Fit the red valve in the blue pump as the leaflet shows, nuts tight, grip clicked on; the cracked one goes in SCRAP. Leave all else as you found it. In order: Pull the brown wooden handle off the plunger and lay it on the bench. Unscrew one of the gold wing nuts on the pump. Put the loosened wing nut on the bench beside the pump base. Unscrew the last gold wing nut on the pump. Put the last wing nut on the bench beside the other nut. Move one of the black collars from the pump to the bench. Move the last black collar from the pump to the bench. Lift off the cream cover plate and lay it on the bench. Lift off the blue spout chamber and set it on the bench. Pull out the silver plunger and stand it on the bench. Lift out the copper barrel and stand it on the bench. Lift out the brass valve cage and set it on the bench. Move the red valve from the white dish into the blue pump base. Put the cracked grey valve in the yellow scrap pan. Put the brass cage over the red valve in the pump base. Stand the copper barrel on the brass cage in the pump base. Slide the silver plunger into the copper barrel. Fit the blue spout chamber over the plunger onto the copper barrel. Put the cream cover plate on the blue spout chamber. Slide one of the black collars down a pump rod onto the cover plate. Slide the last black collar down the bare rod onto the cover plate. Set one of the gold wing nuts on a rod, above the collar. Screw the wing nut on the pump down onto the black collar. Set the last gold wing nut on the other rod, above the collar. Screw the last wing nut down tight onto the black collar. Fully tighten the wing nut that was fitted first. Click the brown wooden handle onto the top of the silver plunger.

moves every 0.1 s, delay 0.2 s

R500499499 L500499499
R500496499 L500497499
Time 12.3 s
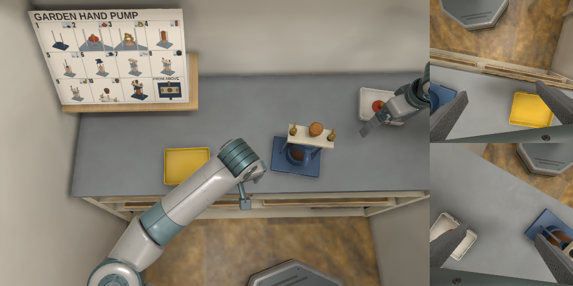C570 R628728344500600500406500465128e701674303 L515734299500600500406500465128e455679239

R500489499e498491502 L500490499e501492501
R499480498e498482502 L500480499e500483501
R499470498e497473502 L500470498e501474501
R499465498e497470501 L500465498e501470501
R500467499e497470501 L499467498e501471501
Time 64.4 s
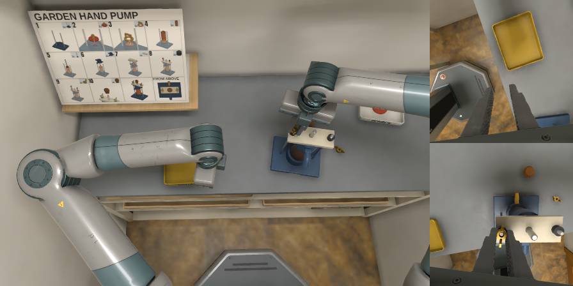C570 R561726340500600500597500477017e635638303 L498734308500600500516500599031e416673292

R499499500500447501500
R499498500500466501500
R499497500
hold
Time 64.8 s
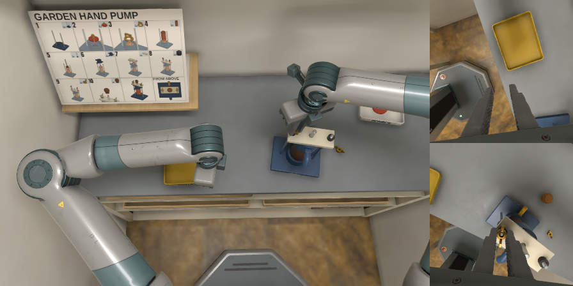C570 R561726340500600500592500540017e637644306 L498734308500600500516500599031e416673292

hold
hold
hold
R503486501501499501500
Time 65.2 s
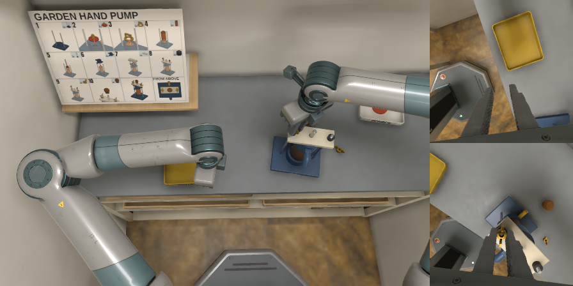C570 R561726340500600499588500548017e638645306 L498734308500600500516500599031e416673292

R509476504501497501500
R527473512501493500500
R545481519500488500500
R558498524500484500500
R561515526500481500500
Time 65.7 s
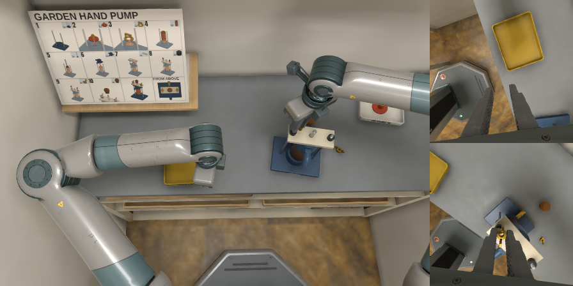C570 R563721342500600500586500551017e640643305 L498735308500600500516500599031e416673292

R556533524500481500500e534531498
R550546521500481499500e528533500
R543556518500481499500
R538561516501481499500
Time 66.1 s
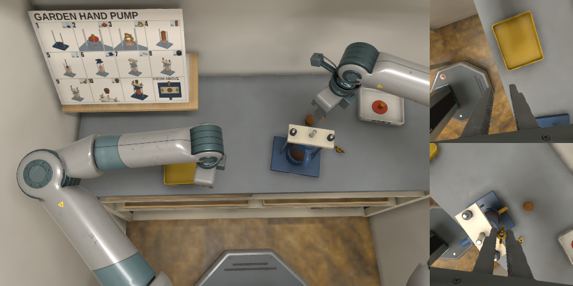C570 R581723350499600500575501566017e653650302 L498734308500600500516500599031e416673292

R536564515501481500500
R535565514501481500500
R533565513500481500500
R530566512500481500500e510539503
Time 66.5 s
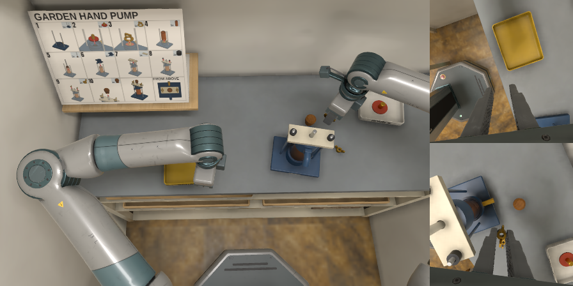C570 R594742356500600500559500580017e660662303 L498735308500600500516500599031e416673292

R525567510501481500500e506537504
R521566508501482500500
R515558505501486500500
R510548503501491500500
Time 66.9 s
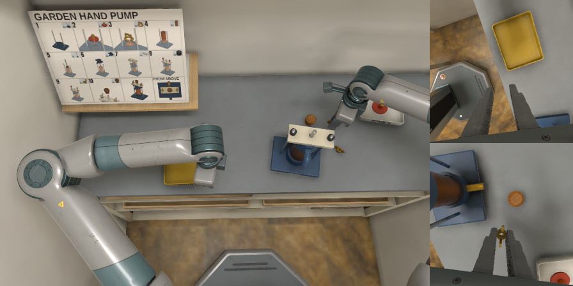C570 R604763360500600499541501591017e664674303 L498734308500600500516500599031e416673292

R505534501501495500500
R502523500
R500512500
R500506499
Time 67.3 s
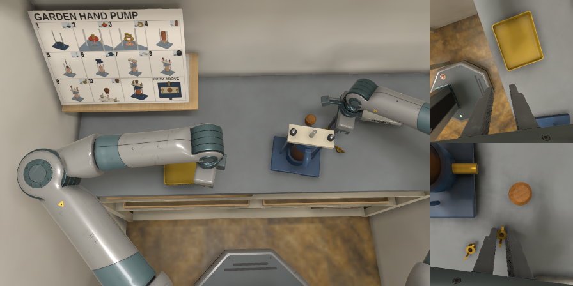C570 R608780362500600500529500596017e665684304 L498735308500600500516500599031e416672292

hold
hold
R500500499500500500517
R500499499
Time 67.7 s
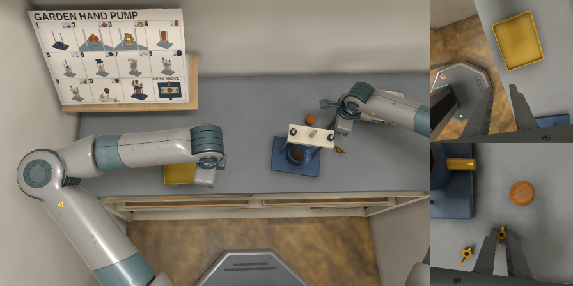C570 R608783362500600500529500596017e665685305 L498734308500600500516500599031e416672292

R500496499
R500492499
R500482499
R499471498500501500500
